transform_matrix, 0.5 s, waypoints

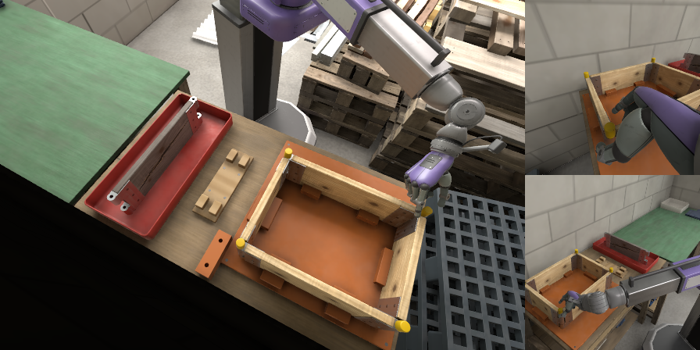R 824 -255 147, 62 -21 -76, -31 -95 0, 36, tips 15 10 122, 15 85 122, 6 36 86, -8 31 78, -18 32 70. Base. Camera 716 -732 745, -33 33 -88, 65 76 3
matrix: 0.719 -0.311 0.621 0.824 -0.234 -0.950 -0.205 -0.255 0.654 0.002 -0.757 0.147; gripper: 0.036; thumb: 0.015 0.010 0.122; index: 0.015 0.085 0.122; middle: 0.006 0.036 0.086; ring: -0.008 0.031 0.078; little: -0.018 0.032 0.070
base: 0.000 0.000 0.000

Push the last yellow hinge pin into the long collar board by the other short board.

matrix: 0.719 -0.311 0.621 0.771 -0.234 -0.951 -0.204 -0.235 0.654 0.002 -0.756 0.231; little: -0.018 0.032 0.071
